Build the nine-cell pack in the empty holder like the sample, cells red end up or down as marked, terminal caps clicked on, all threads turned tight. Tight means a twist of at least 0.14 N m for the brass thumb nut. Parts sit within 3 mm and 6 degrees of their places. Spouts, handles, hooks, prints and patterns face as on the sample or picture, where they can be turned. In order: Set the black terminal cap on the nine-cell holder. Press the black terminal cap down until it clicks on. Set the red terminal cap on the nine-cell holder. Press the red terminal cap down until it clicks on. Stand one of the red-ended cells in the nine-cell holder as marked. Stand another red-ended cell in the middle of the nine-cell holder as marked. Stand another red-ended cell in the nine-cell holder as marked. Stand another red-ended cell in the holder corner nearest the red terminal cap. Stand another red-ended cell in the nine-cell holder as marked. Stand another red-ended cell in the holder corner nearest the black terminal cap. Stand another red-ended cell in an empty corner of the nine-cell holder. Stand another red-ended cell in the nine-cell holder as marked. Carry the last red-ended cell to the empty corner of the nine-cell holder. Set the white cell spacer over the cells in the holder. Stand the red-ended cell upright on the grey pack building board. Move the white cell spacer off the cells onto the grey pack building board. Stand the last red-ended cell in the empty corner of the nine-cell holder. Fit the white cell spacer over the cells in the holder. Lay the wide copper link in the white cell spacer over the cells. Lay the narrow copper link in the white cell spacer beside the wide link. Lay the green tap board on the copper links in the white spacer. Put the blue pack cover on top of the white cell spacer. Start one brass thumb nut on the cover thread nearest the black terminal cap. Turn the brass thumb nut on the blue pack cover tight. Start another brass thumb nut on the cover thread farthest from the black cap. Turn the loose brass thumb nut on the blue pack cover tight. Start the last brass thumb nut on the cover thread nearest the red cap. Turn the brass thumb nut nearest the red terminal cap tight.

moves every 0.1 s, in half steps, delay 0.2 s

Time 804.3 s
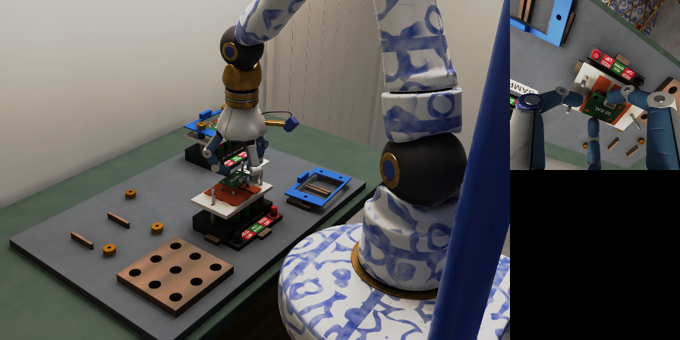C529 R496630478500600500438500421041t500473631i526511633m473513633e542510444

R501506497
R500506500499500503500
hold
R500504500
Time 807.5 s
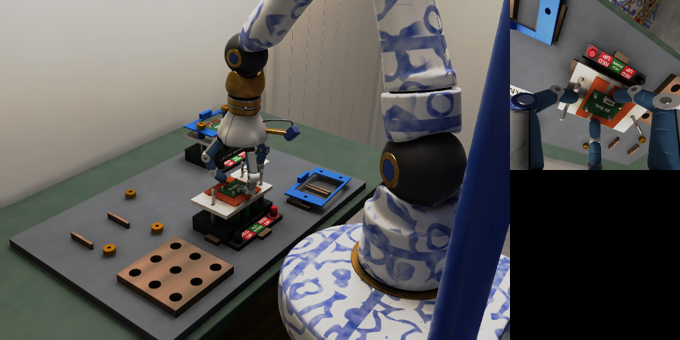C529 R495632477496600499436497423054t500466635i531519636m470517635e542511445

R500492500i498498499
hold
hold
R500496500
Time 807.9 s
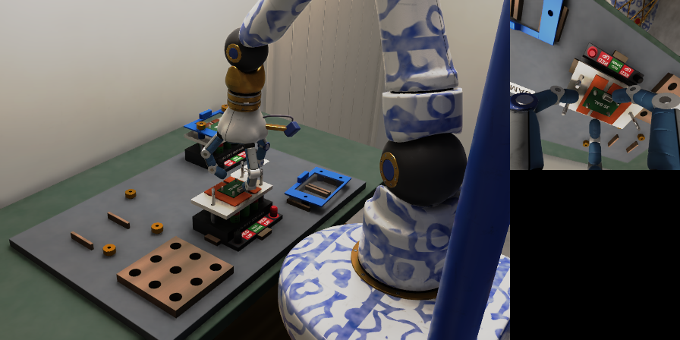C529 R495630477496600499436497423052t500466635i530518635m470517635e543510443

R503478501
R509464503499502498500
R540470517499510498500
R571488532499520498500
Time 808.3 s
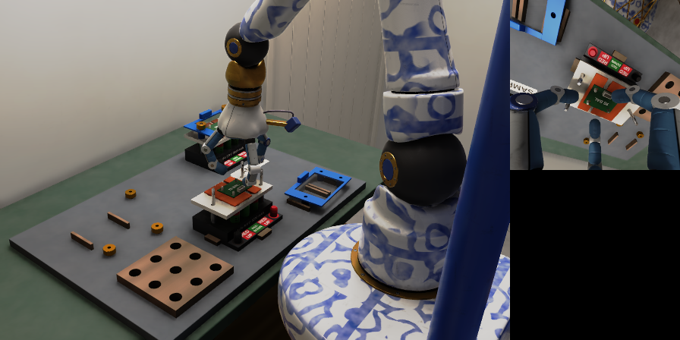C529 R495627478496600499436497423052t500466635i530517635m470517635e544509442

R594506541501526497500
R602520546501528497500
R604526546499530496500
R604526546499530496500
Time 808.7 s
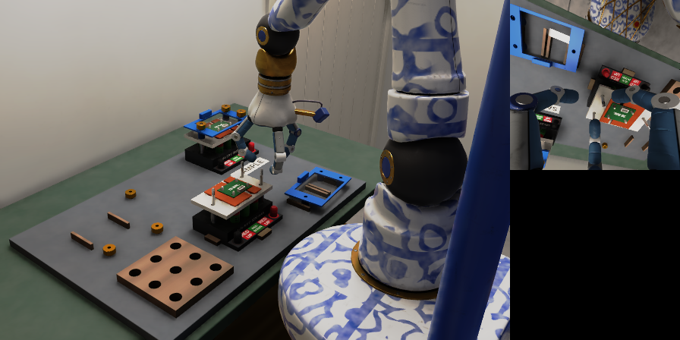C529 R512626485497600500425498434052t500466635i530517635m470517635e549507438

R599526543501526497500
R586528537501524497500
R554528524502516496500
R524524511
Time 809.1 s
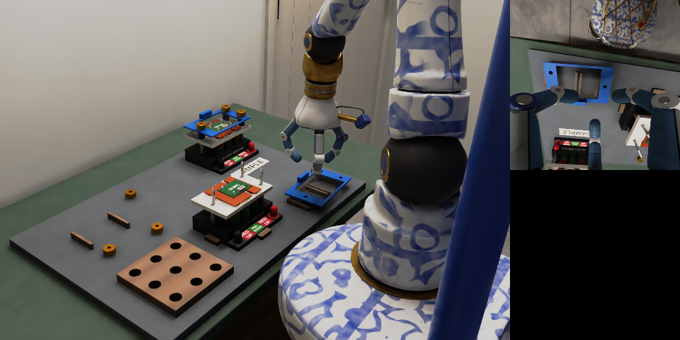C529 R534632494498600499413498451052t500466635i530517635m470517635e554508443

R509518503501502497500
R506512501
R501506502
R500502500
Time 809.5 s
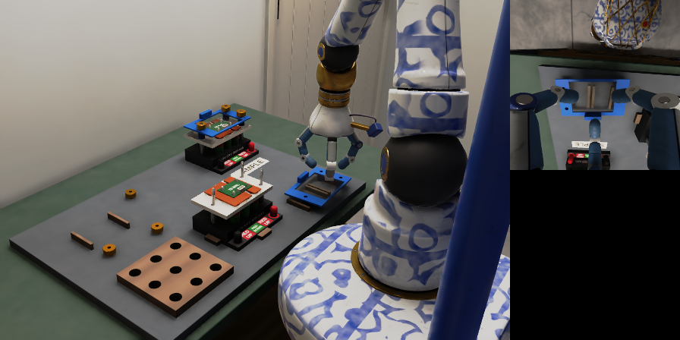C529 R539637497500600500410500456052t500466635i530517635m470517635e556510448

hold
R500500500
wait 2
Rt500498502i502501501m499501501
Rt500488509i511506508m490506508
Rt500474513i526515513m474515513
Rt500460510i536520510m464521510
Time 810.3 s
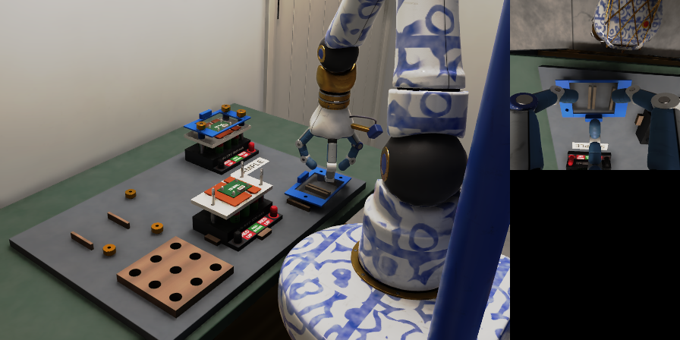C529 R540637497500600500410500456054t500465636i530518636m470517636e556511449

Rt500467505i531518504m468518504
Rt500477499i519511499m481511499
Rt500490498
hold
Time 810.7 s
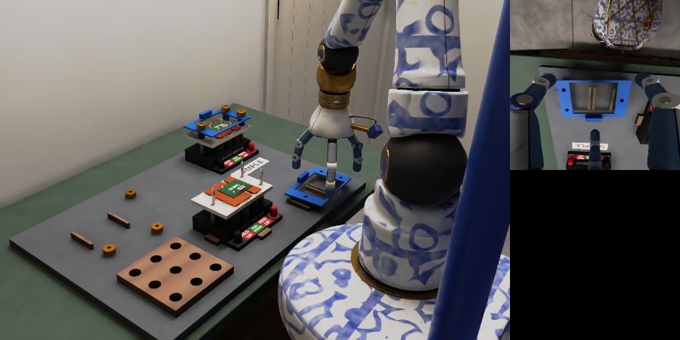C529 R540637497500600500410500456137t500425648i567538648m433538648e556511449

hold
hold
R501512502t500504500i498499500m502499500
R502526503t500506500i495497500m504498500
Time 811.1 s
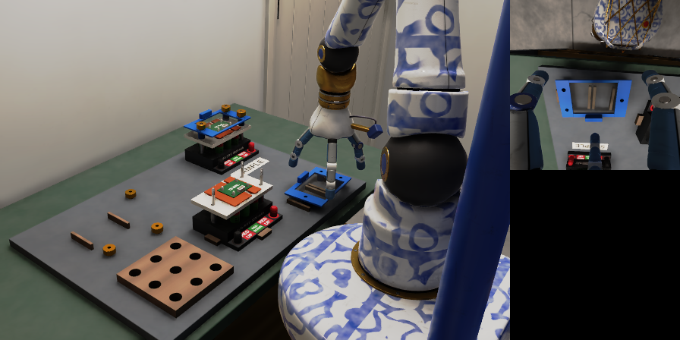C529 R540637497500600500410500456142t500418646i571541647m429541647e556511449

R502532503m504498500
R501532502t500500501i499499500m501499500
R500526500t500504501i495497502m506497502
R500518500t500501500i499500500m501499500
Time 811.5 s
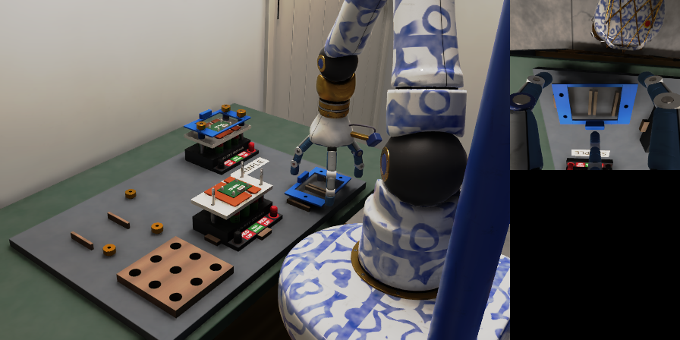C529 R540643498500600500410500456137t500424647i566538647m433539647e555513453

R500508500t500502500i496498501m504498501
R502502499t500503501i493496501m506496501
Rt500499499i501501499m498501499
R500500500
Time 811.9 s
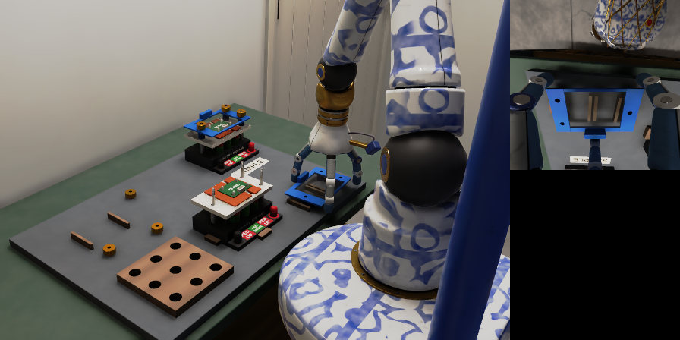C529 R540646498500600500410500456132t500425647i564537648m436537648e555515456

Rt500500499i502501499m499501499
Rt500505500i498498499m502499499
Rt500506500
Rt500505500i497498500m503498500
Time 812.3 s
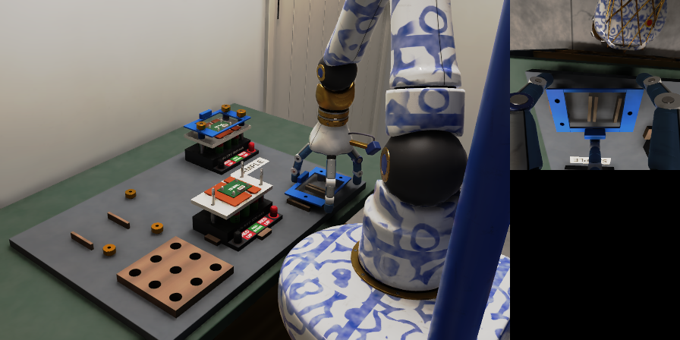C529 R540646498500600500410500456132t500426647i564537647m436537647e555515456

Rt500503500i496498500m504498500
Ri496498500m504498500
Rt500501500i496498500m504498500
Rt500502500i496498500m499501500
Rt500503500i496498500m498501500
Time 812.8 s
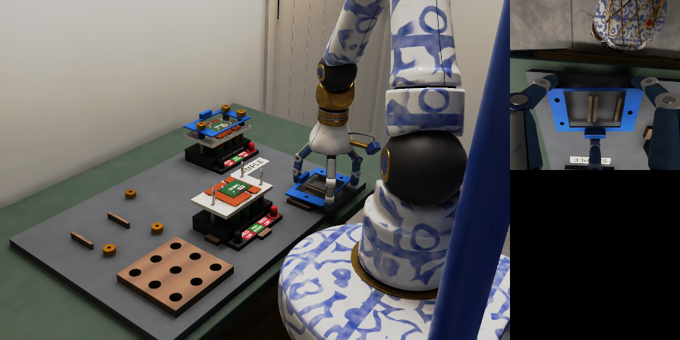C529 R540646498500600500410500456118t500433647i557533647m441534647e555515456

Rt500503500i496498500
Rt500503500i495498500
Rt500503500i495497500
Rt500503500i499500500
hold
Rt500502500
hold
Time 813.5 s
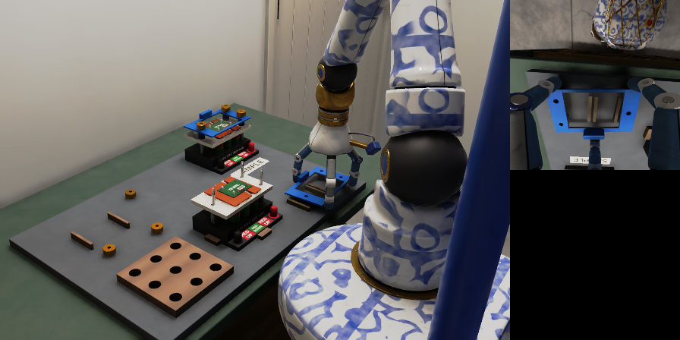C529 R540646498500600500410500456114t500438647i554531646m439535647e555515456

Rt500502500
Rt500502500
hold
Rt500500501i496497500m504498501
Rt500504501i490494501m511494502
Rt500509500i484491500m517491502
Rt500510500i484492500m517491502
Rt500510500m517490502
Ri487496500m518490501
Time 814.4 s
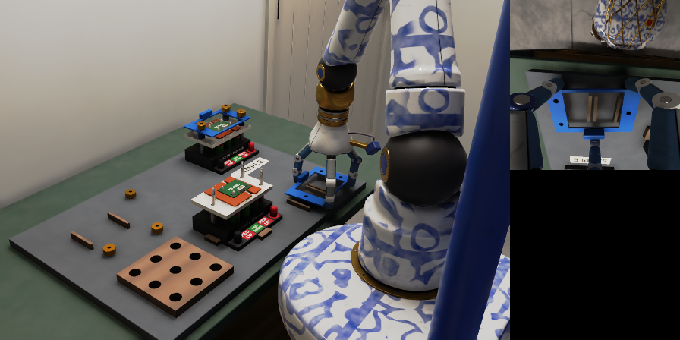C529 R540646498500600500410500456106t500442647i550526647m441534647e555515456

Ri487497500m518489501
Ri487498500
Rm517490502
R500494500i487499500
R500486500m517490501
R500470500
R500454500
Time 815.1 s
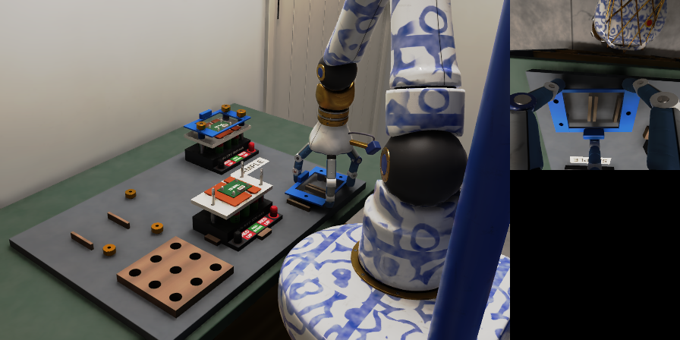C529 R540645498501600500410500456104t500443647i548526647m440534647e555514455

R492428495i488494499m518491501
R481408489500502500500
R459408474
R436420461498504501500i487497500
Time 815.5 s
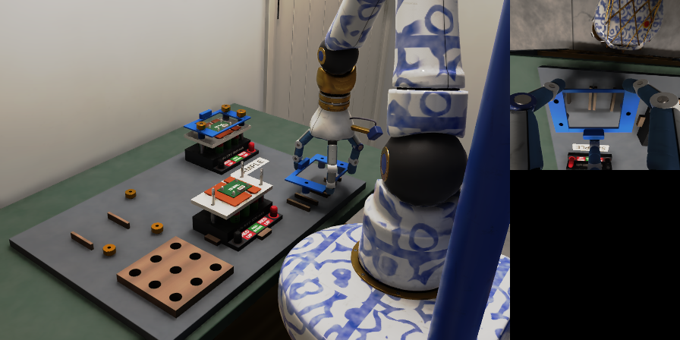C529 R539636497501600500410500456104t500443647i548526647m440534647e556510448

R415444450498504501500
R405468443500504500500i487499500m516490502
R401486440500506500500
R400496439
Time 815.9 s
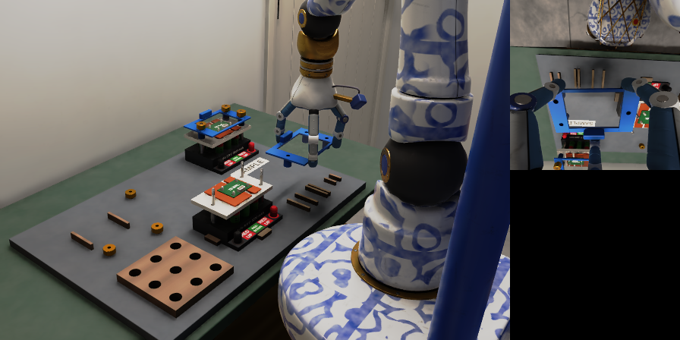C529 R526619489500600500409500459103t500443647i548523647m441534647e553505432

R404500441499504503500
R414502449499504503500
R440504463498504501500
R467508479
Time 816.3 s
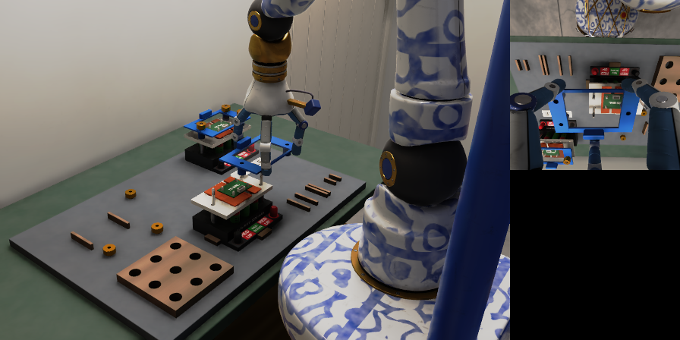C529 R503617475501600501407501462103t500443647i547524647m440534647e548505429

R482506490
R490504495
R493502497i487499499m517489502
hold
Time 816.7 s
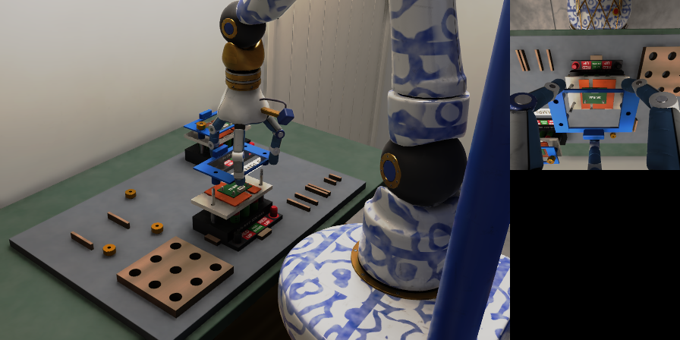C529 R496618471501600500407501464103t500443647i547524647m440534647e546506431

hold
R500498500i489496499m519491501
R500498500501500502500
hold
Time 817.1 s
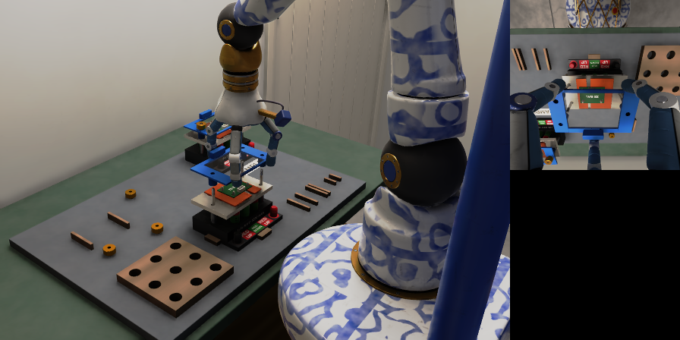C529 R495619470500600500407500464103t500443647i546525647m439533647e546506431

hold
R500500500
R499504498499500498500
R499506496499498498500m517490502
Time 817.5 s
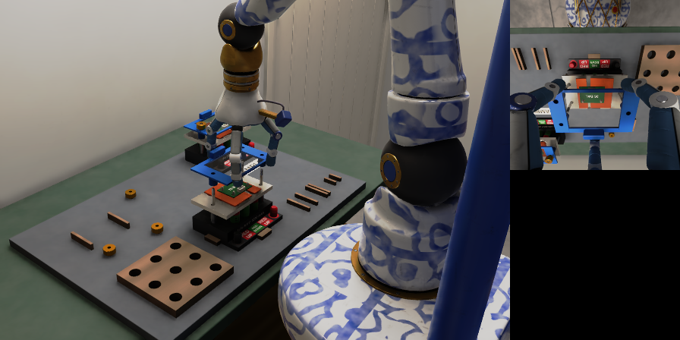C529 R495619470500600500407500464103t500443647i547523647m440534647e546506431

R499506498499498498500
R500506500
R500506500
R502508499i488499500
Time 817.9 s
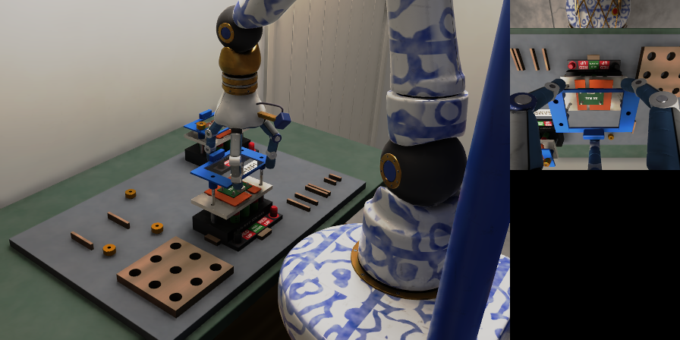C529 R495620470501600499407501463103t500443647i547523647m440534647e545506432

R502510499m517489502
R500510500
R500510500
R500510500
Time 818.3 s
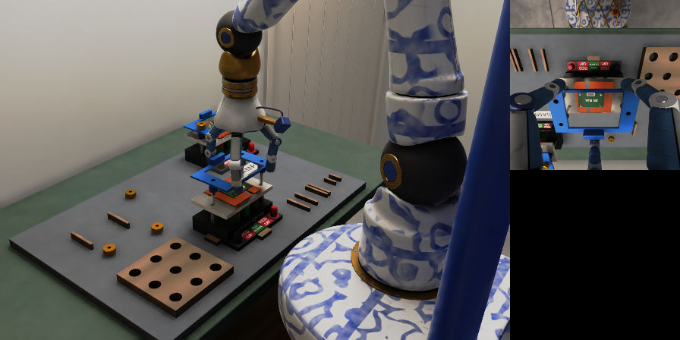C529 R495622470501600499407501463103t500443647i547524647m440534647e545507434

R500510500
R500510500
R499510498
R499510498
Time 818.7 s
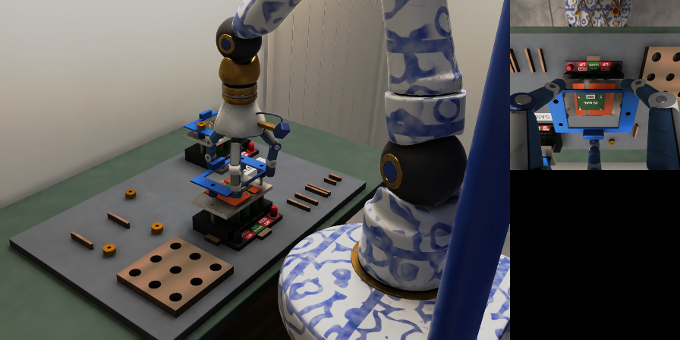C529 R495625470501600499407501463103t500443647i547524647m439533647e544507435

R500510500
R500510500i489497499m518491502
R500510500
R500510500
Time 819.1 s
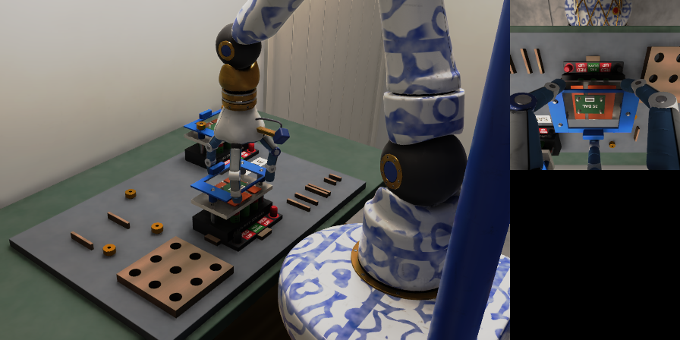C529 R495627469501600499407501463103t500443647i547524647m439533647e543508437

R500508500
R500494500
hold
hold
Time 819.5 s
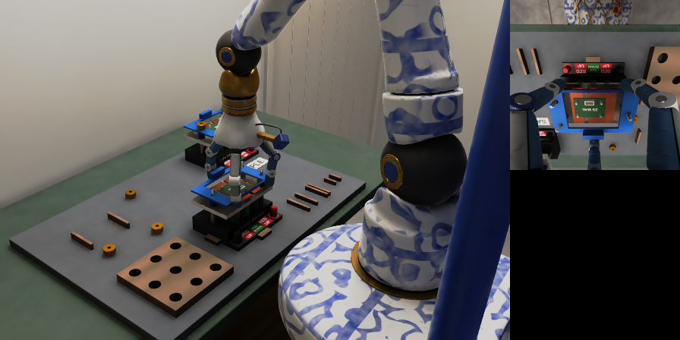C529 R495629470501600499407501463102t500443647i546523647m440533647e542508439

hold
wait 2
Rt500504500i494499500m509495501
Rt500499500i500500501m500500501
Ri501500500m499501500
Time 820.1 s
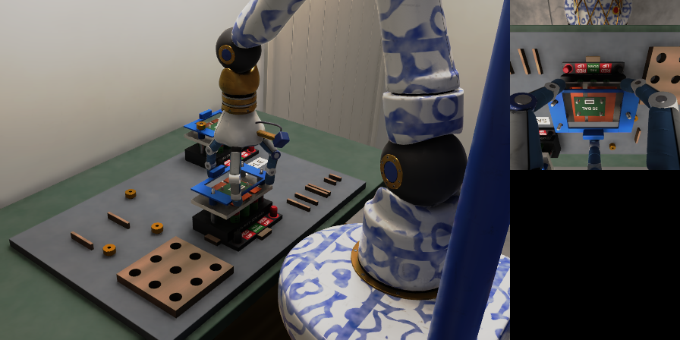C529 R495628469501600499407501463102t500443647i546523647m440533647e542508438

Rt500498500i501501500m499501500
Rt500498500i502501499m499501500
Rt500497500i502502500m498501500
Rt500490500i510508500m493504500
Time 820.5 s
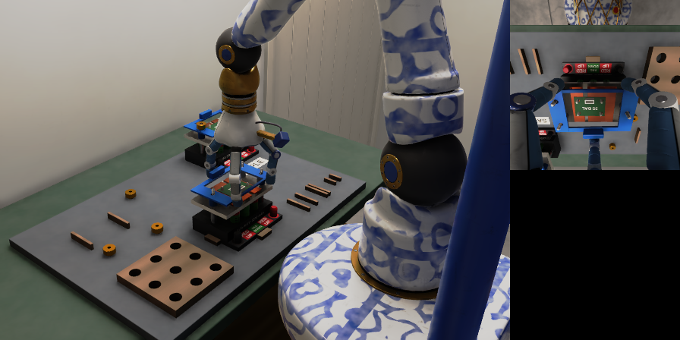C529 R495628469501600499407501463107t500441647i548524647m437535647e542508438

Rt500490500i513510500m494504500
R501500502i511509499m498502500
Rt500496499m502500500
Rm504499500
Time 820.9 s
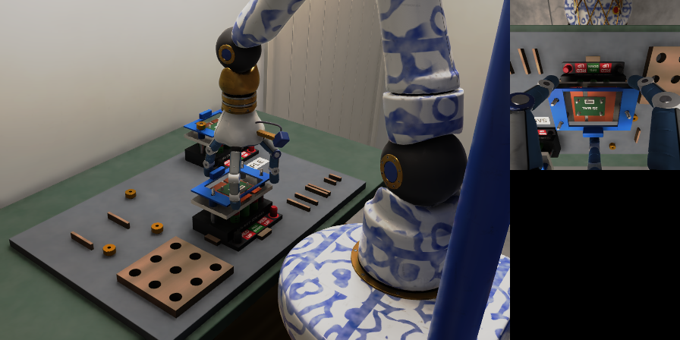C529 R495628470501600499407501463128t500431647i560533647m431539646e542508438

Rm504498500
Ri500501500m504498500
R500498500m504498500
R500488500
R500472500
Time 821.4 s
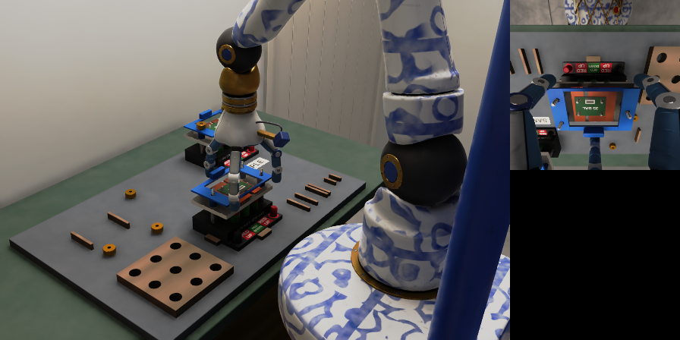C529 R495628470501600499407501463127t500429646i562535647m436537647e542508438

R500466500
R501468497
R501478497
R500486500
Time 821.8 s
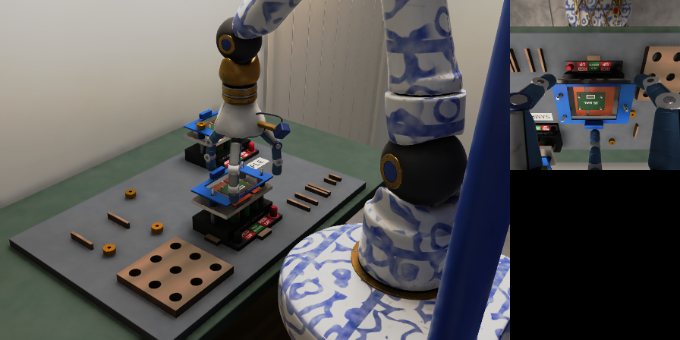C529 R495623470501600500407501463126t500429646i562536647m439536647e544507434

hold
R499498503
hold
hold
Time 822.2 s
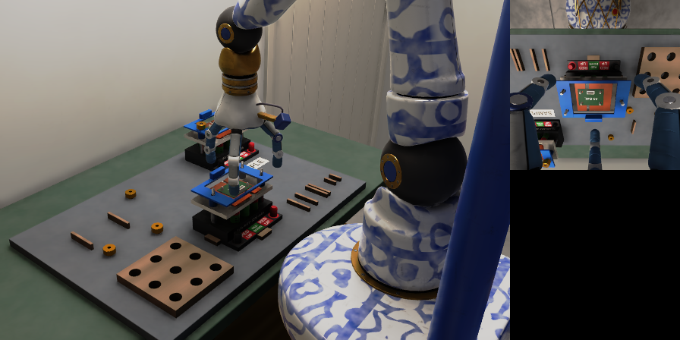C529 R495620469501600499407501463126t500429646i562536647m439535647e545506432

hold
R481498496500490500500t500505500i495497500m505497500
R460496493500478500500t500510500i490494500m509494500
R434494490498466501500t500511500i490494500m510494500
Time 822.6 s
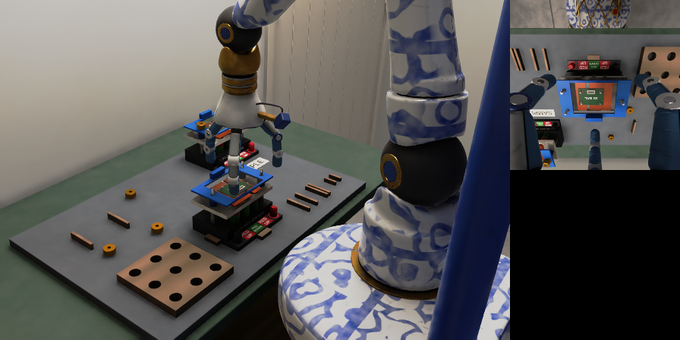C529 R495620470501600499407501462126t500429646i562535647m439535647e545506432

R413492488499456503500t500508500i490494500m510494500
R398496486501448502500t500505500i489494500m510494500
R394508483501446502500t500504500i489494500m510494500
R402534485499450503500t500506500i489494500m510494500
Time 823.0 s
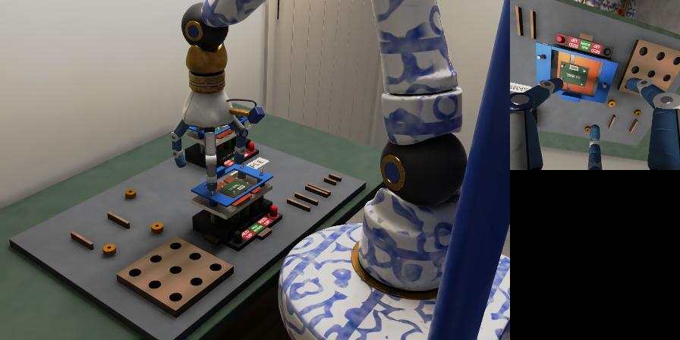C529 R479619467501600499422500437101t500441646i550529647m450529647e540509438

R416558488499456503500t500508500i490494500m510494500
R445578493501470502500t500509500i490494500m511494500
R471584495502484503500t500508500i490494500m511494500
R489562498t500510500i490494500m511494500
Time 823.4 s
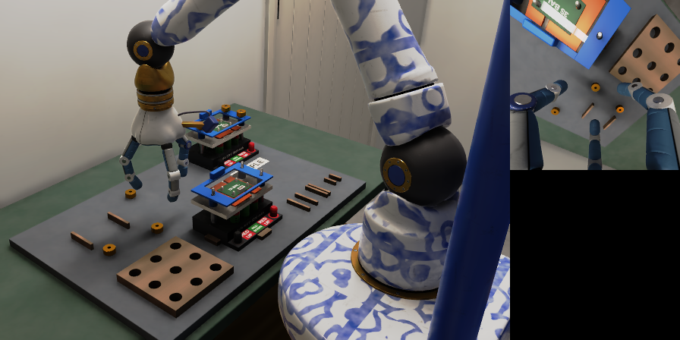C529 R459628464501600499449500414077t500448647i538522647m461522647e526518449

R498534501t500512500i489494500m511494500
R500518500t500512500i491495500m509495500
R500512500500500500500t500512500i495497500m505497500
R501508502t500512500i497498500m503498500
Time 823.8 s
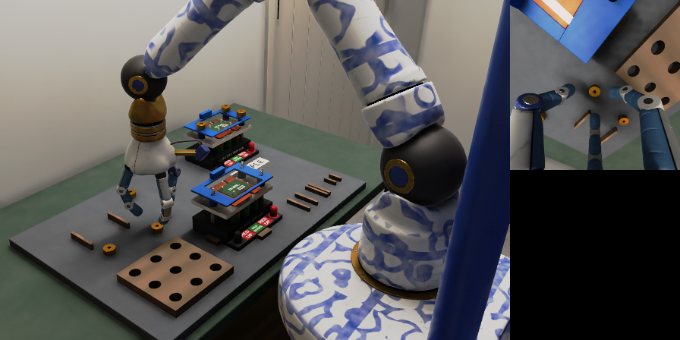C529 R456640464500600500453500412047t500462647i525514647m475514647e518525453

R501504502t500501500i497498499m504498499
Rt500504498i491495497m508495497
Rt500504500i499500500m501500500
Rt500505499i498499499m502499499
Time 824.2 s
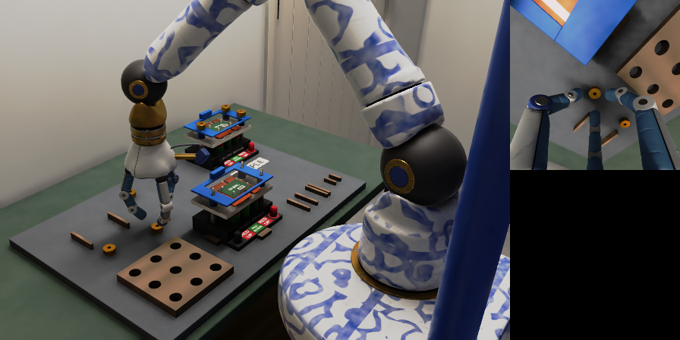C529 R456641464500600500453500412037t500470647i521512646m479512646e517525454

Rt500507499i495497498m505497498
R502502499t500501501i503501501m497501501
R502516499t500500501
R503530501m495503502
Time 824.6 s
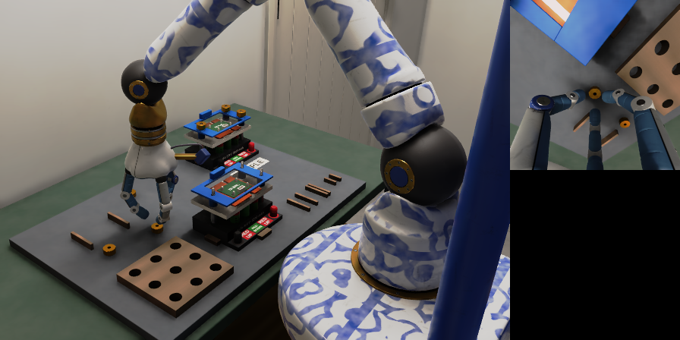C529 R456641464500600500453500412025t500476645i517510645m484509645e517525454

R501532502
R500526500
R500514500
hold
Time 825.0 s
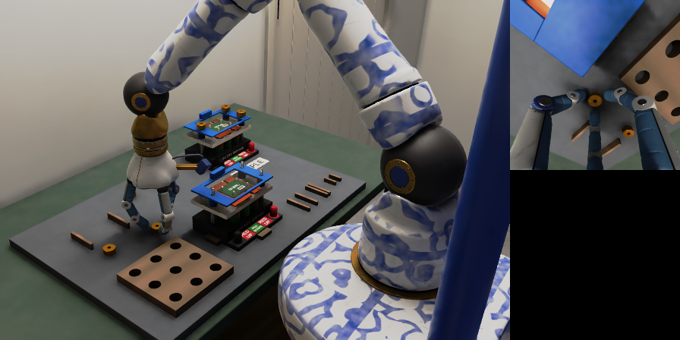C529 R456647464500600500453500412032t500475646i521512646m479512646e515528455

hold
Rt500503500i498499500m502499500
Rt500505500i496498500m504498500
hold
Rt500505500i496498500m504498500
